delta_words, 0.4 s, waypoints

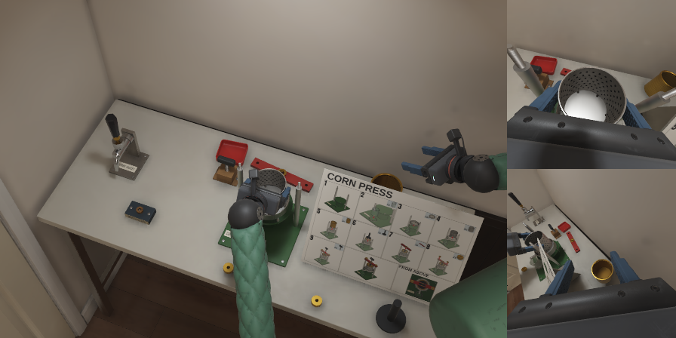R 411 1346 970, -53 57 62, 76 0 65, 68. L 34 1500 989, 31 53 79, 93 0 -37, 95. Base. Camera 2482, -1 82 57, 100 1 0

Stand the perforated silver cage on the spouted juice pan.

R right 0 L down 10 close 14 B500500500
